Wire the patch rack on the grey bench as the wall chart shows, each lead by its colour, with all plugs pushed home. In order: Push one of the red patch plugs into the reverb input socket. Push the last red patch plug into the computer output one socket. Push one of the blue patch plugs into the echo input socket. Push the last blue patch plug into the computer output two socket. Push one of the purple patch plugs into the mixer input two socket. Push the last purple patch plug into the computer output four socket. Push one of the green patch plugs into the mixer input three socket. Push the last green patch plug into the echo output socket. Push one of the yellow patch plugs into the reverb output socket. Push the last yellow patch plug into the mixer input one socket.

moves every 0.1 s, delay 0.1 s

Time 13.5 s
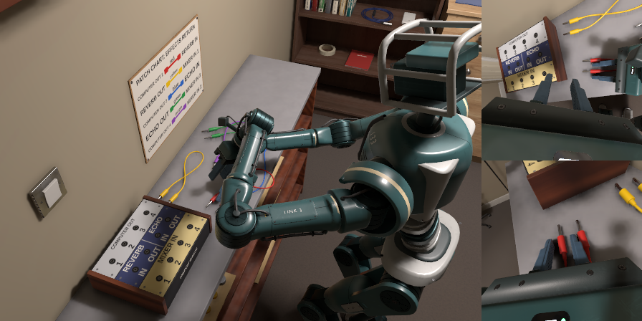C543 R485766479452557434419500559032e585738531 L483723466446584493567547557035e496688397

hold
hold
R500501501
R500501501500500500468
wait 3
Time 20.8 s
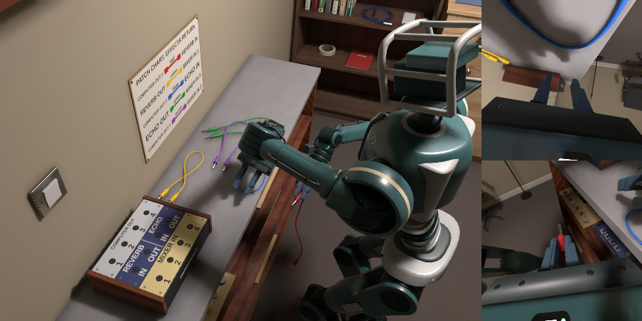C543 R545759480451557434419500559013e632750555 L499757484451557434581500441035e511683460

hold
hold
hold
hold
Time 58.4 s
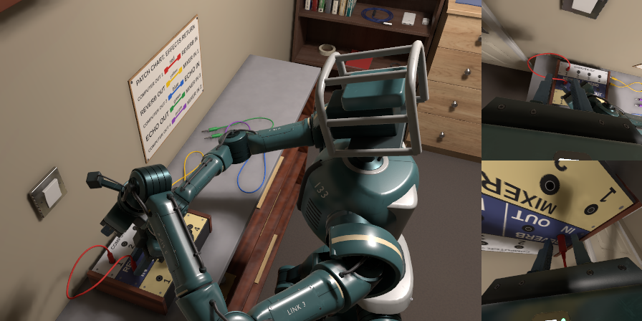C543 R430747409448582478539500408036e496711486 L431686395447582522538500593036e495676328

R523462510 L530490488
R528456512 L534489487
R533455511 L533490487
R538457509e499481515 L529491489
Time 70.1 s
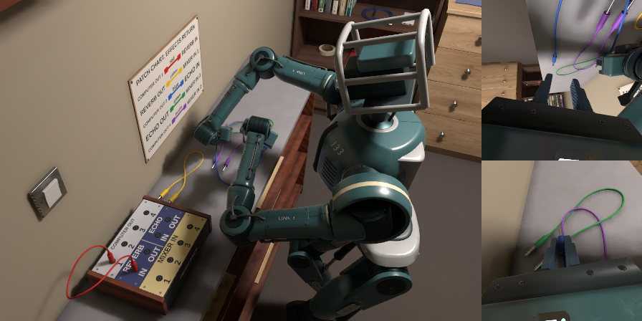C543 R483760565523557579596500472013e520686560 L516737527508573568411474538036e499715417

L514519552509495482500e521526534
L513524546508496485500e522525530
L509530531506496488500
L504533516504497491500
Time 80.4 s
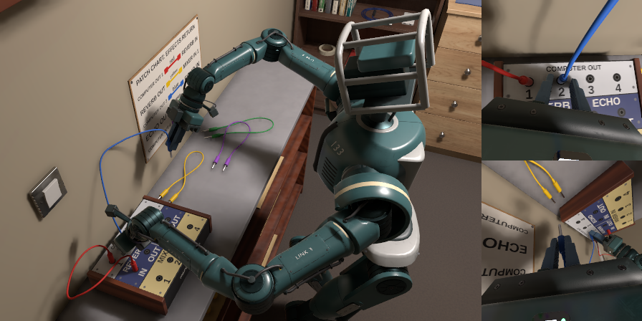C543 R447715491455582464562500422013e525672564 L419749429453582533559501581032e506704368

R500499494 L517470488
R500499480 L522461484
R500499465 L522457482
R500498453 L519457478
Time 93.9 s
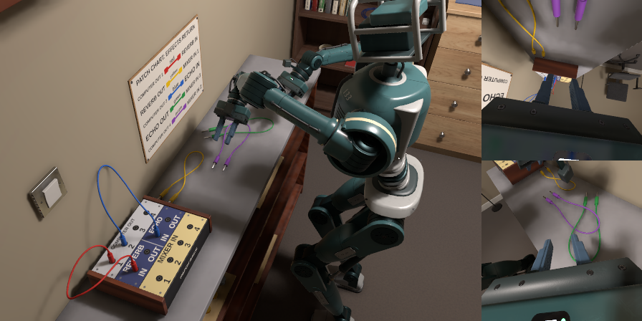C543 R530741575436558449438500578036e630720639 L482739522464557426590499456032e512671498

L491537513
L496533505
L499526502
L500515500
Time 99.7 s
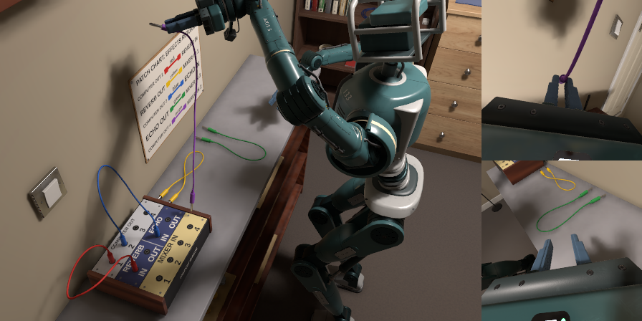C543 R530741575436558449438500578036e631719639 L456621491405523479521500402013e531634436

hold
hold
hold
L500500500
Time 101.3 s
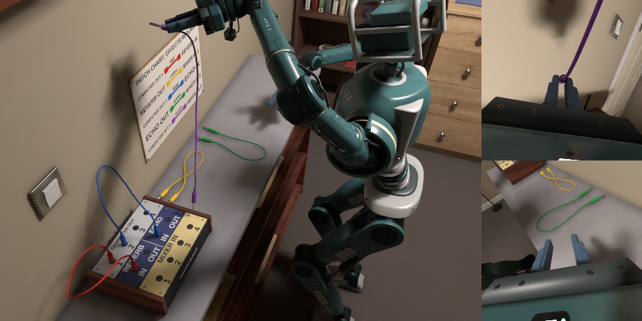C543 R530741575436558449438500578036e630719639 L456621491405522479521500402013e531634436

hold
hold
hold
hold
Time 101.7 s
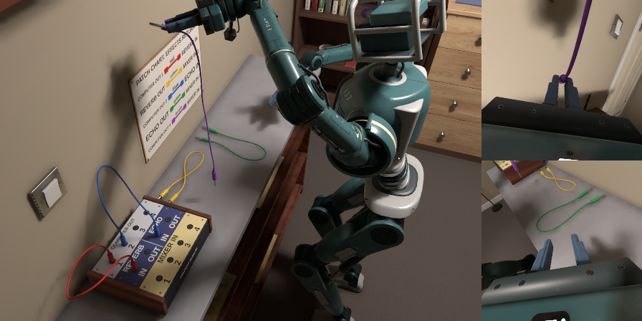C543 R530741575436558449438500578036e630719639 L456621491405522479521500402013e531634436

hold
hold
hold
hold
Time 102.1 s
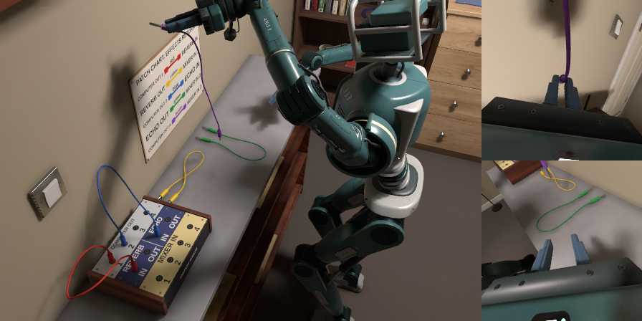C543 R530741575436558449438500578036e630719639 L456621491405522479521500402013e531634436

hold
hold
hold
hold
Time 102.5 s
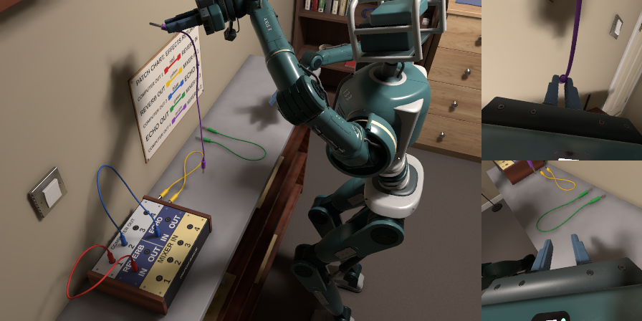C543 R530741575436558449438500578036e630719639 L456621491405522479521500402013e531634436

hold
hold
hold
hold
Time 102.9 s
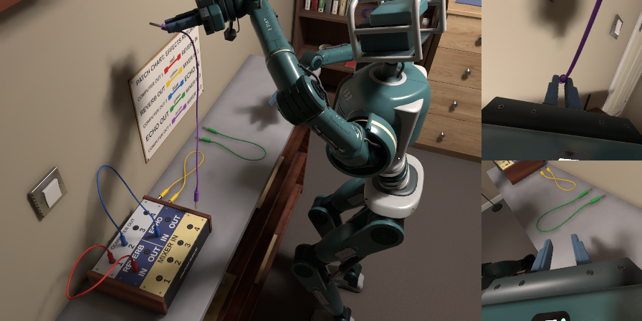C543 R530741575436558449438500578036e630719639 L456621491405522479521500402013e531634436

hold
hold
hold
hold
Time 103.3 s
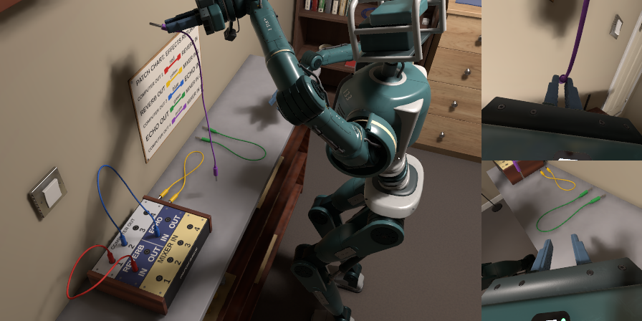C543 R530741575436558449438500578036e630719639 L456621491405522479521500402013e531634436

hold
hold
hold
hold
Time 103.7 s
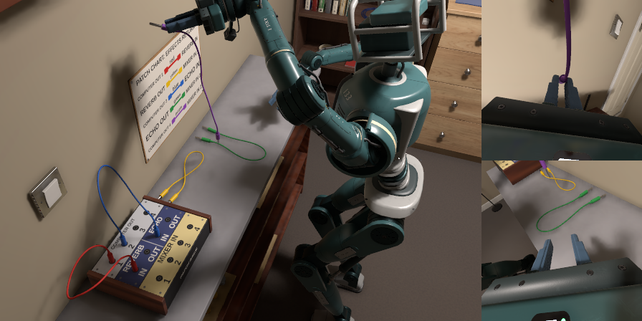C543 R530741575436558449438500578036e630719639 L456621491405522479521500402013e531634436

hold
hold
hold
hold
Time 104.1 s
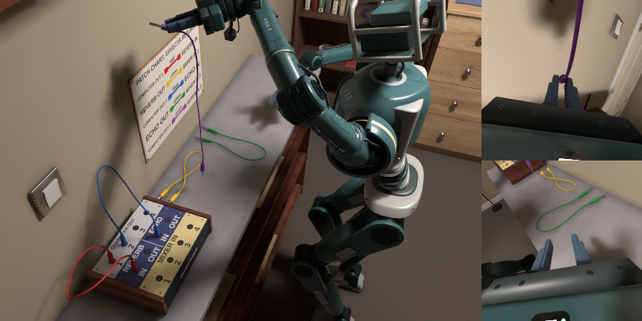C543 R530741575436558449438500578036e630719639 L456621491405522479521500402013e531634436

hold
hold
hold
hold
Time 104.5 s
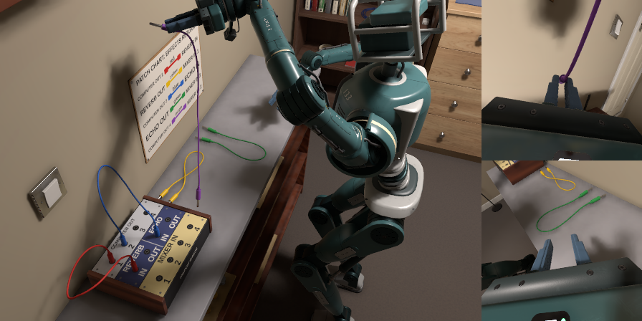C543 R530741575436558449438500578036e630719639 L456621491405522479521500402013e531634436

hold
hold
hold
hold
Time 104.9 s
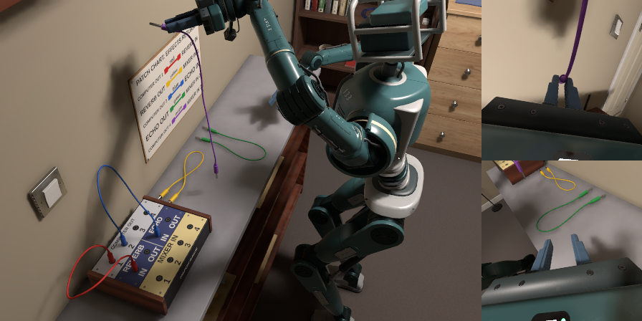C543 R530741575436558449438500578036e630719639 L456621491405522479521500402013e531634436

hold
hold
hold
hold
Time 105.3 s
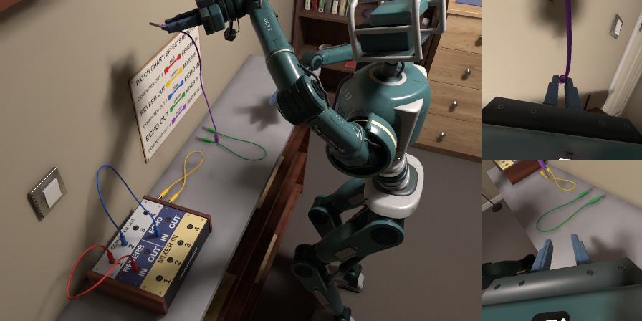C543 R530741575436558449438500578036e630719639 L456621491405522479521500402013e531634436

hold
hold
hold
hold
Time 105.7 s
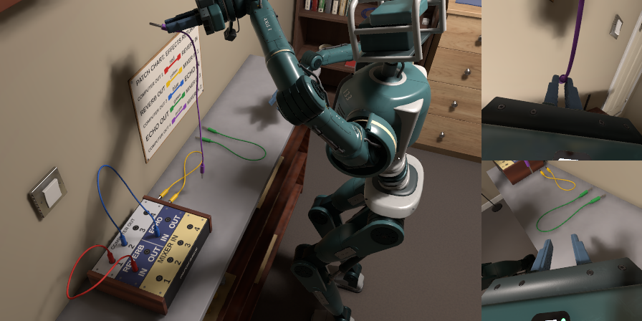C543 R530741575436558449438500578036e630719639 L456621491405522479521500402013e531634436

hold
hold
hold
hold
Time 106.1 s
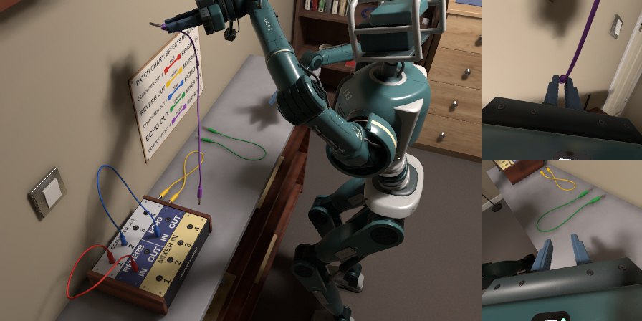C543 R530741575436558449438500578036e630719639 L456621491405522479521500402013e531634436

hold
hold
hold
hold
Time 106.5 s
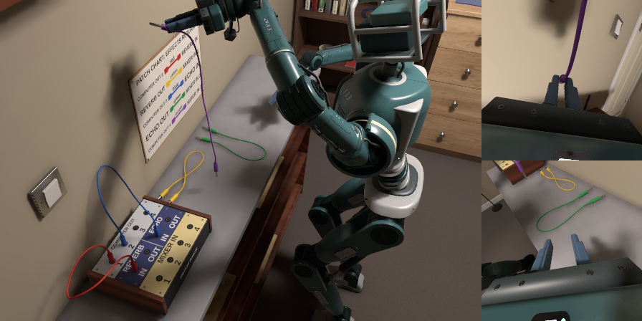C543 R530741575436558449438500578036e630719639 L456621491405522479521500402013e531634436

hold
hold
hold
hold
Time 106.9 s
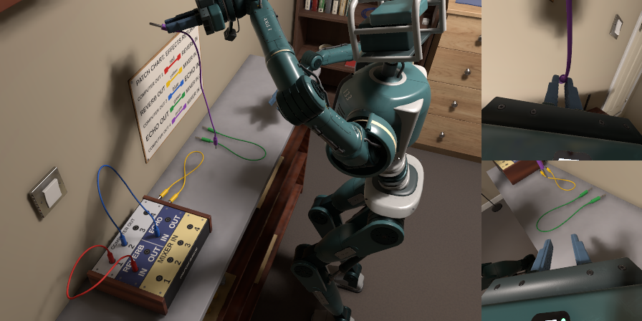C543 R530741575436558449438500578036e630719639 L456621491405522479521500402013e531634436

hold
hold
hold
hold
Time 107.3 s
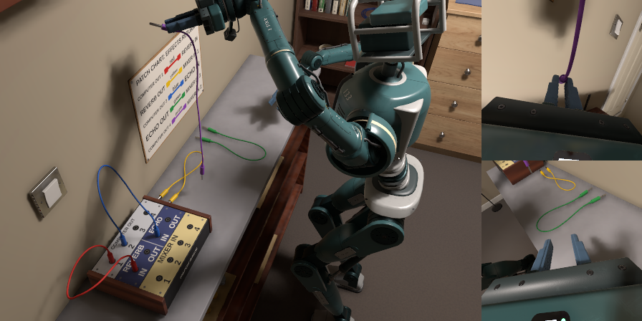C543 R530741575436558449438500578036e630719639 L456621491405522479521500402013e531634436

hold
hold
hold
hold
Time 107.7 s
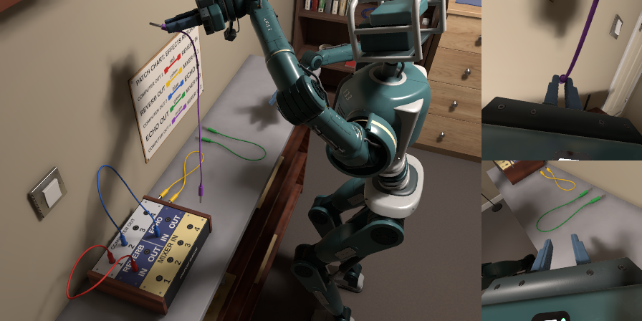C543 R530741575436558449438500578036e630719639 L456621491405522479521500402013e531634436

hold
hold
hold
hold
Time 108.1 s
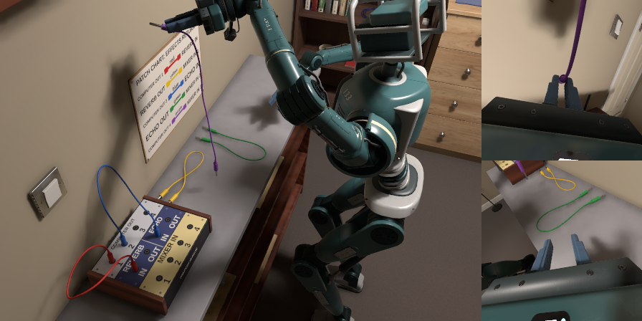C543 R530741575436558449438500578036e630719639 L456621491405522479521500402013e531634436

hold
hold
hold
hold
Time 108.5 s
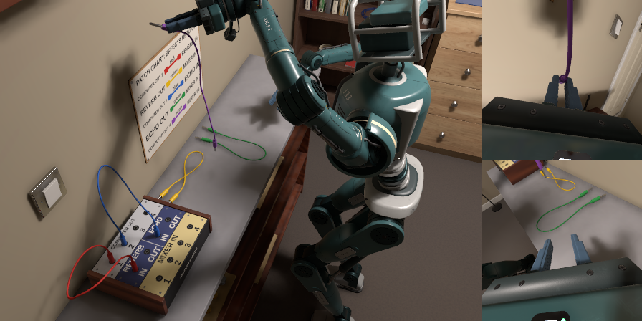C543 R530741575436558449438500578036e630719639 L456621491405522479521500402013e531634436

hold
hold
hold
hold
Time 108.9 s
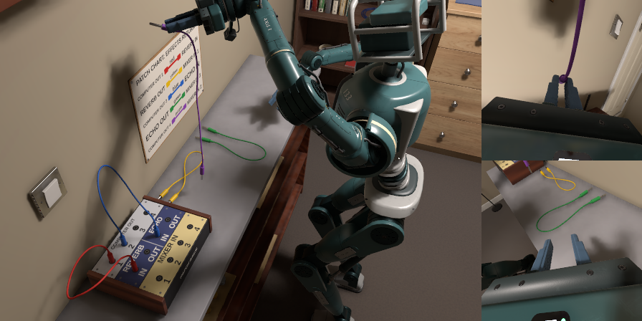C543 R530741575436558449438500578036e630719639 L456621491405522479521500402013e531634436

hold
hold
hold
hold
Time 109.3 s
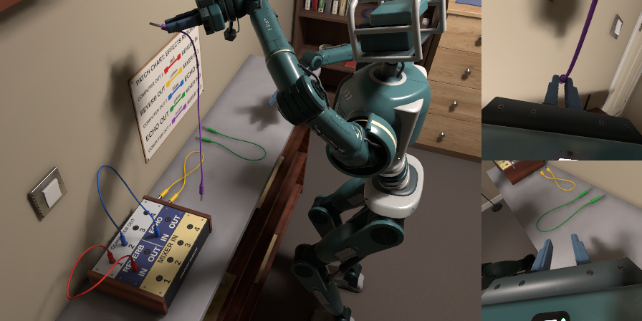C543 R530741575436558449438500578036e630719639 L456621491405522479521500402013e531634436

hold
hold
hold
hold
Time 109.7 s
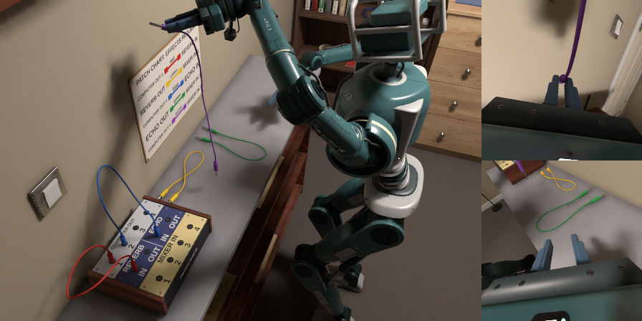C543 R530741575436558449438500578036e630719639 L456621491405522479521500402013e531634436

hold
hold
hold
hold
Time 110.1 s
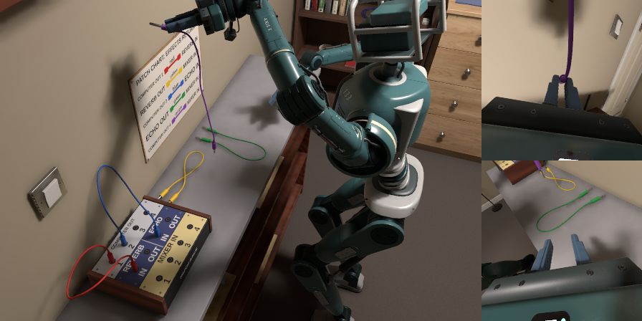C543 R530741575436558449438500578036e630719639 L456621491405522479521500402013e531634436

hold
hold
hold
hold
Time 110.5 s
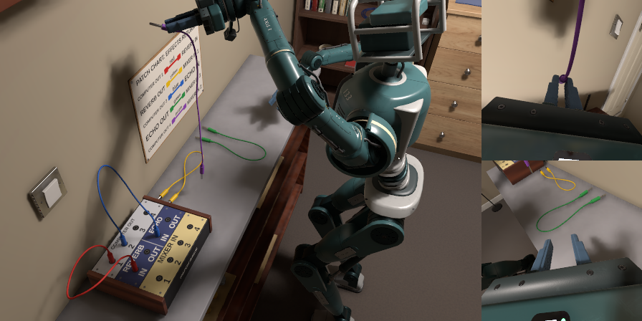C543 R530741575436558449438500578036e630719639 L456621491405522479521500402013e531634436

hold
hold
hold
hold
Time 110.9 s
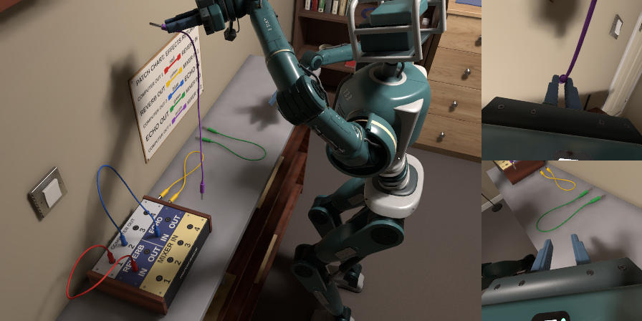C543 R530741575436558449438500578036e630719639 L456621491405522479521500402013e531634436

hold
hold
hold
hold
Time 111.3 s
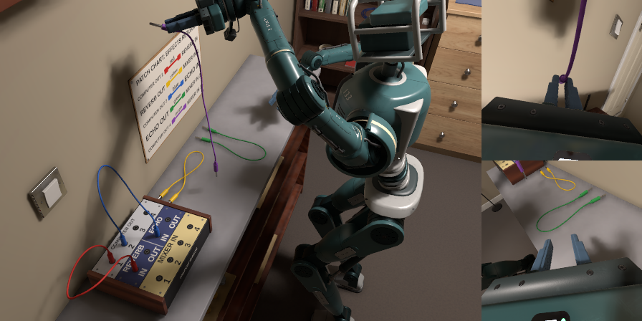C543 R530741575436558449438500578036e630719639 L456621491405522479521500402013e531634436

hold
hold
hold
hold
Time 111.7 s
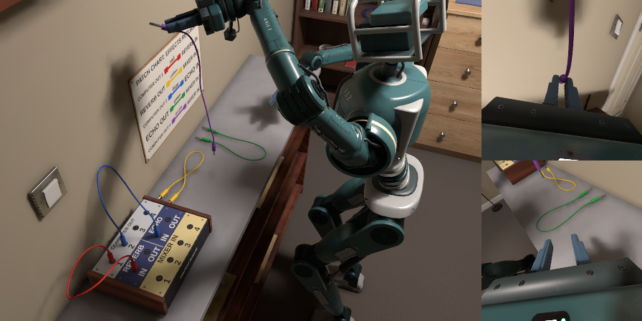C543 R530741575436558449438500578036e630719639 L456621491405522479521500402013e531634436

hold
hold
hold
hold
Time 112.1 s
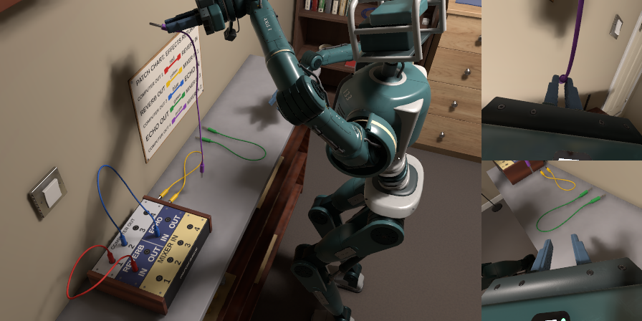C543 R530741575436558449438500578036e630719639 L456621491405522479521500402013e531634436

hold
hold
hold
hold
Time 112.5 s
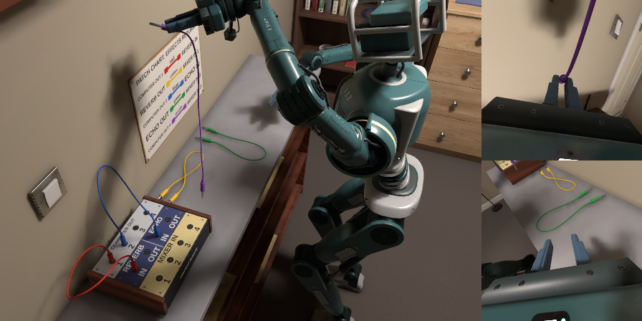C543 R530741575436558449438500578036e630719639 L456621491405522479521500402013e531634436

hold
hold
hold
hold
